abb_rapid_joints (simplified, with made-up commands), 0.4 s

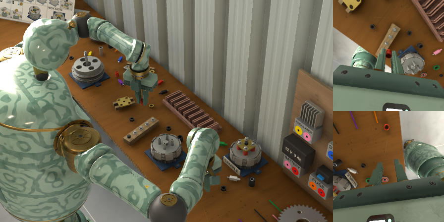R joints 101 83 -99 125 -124 101 100, 377 -379 105, -1 1 -100, -100 0 1, 29. L joints 99 22 -88 106 127 -113 -29, 438 51 146, 1 1 -100, 50 -87 -1, 15. Torso joints 287. Base. Camera -287 -1234 1363, 41 64 -65, 82 -57 -4
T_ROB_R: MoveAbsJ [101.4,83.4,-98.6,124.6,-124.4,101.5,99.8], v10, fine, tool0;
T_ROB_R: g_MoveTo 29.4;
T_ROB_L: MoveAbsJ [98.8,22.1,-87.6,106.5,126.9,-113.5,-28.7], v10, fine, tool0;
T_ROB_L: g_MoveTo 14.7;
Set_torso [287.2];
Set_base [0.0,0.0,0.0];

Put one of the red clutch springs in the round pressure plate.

T_ROB_R: MoveAbsJ [96.0,90.8,-100.8,117.9,-124.0,92.7,90.0], v300, fine, tool0;
T_ROB_L: MoveAbsJ [100.5,4.7,-90.1,90.7,125.8,-109.5,-18.4], v300, fine, tool0;
T_ROB_L: g_MoveTo 9.7;
Set_base [0.0,-0.1,0.0];
